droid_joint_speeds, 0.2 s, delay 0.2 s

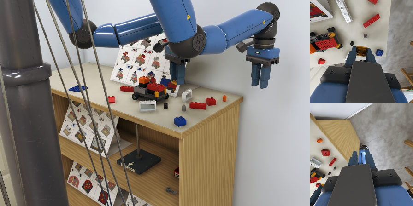R joints 15 19 85 0 -104 0, 534 -338 132, 0 0 -100, -26 -97 0, 24. L joints -39 15 88 0 -104 18, 428 -71 121, 0 -1 -100, -37 -93 0, 31. Torso joints 781. Base. Camera -445 -737 458, 69 62 -36, 66 -75 -3

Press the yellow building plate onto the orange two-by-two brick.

[0.00, 0.00, -0.01, 0.00, 0.00, 0.00, 0.74, 0.61, -0.25, 0.41, 0.00, -0.17, -0.10, 0.99, 0.000, 0.000, 0.000, 0.00]
